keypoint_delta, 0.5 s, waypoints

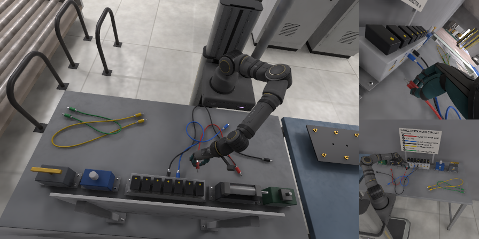R 163 767 247, 0 99 -13, -100 0 7, 9, tips 13 28 105, 19 50 105, 5 50 106. Base. Camera 825, 9 85 52, 99 -11 0

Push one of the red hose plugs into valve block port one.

R496501478491499494509499490t502521492i499491497m500490495 B500500500
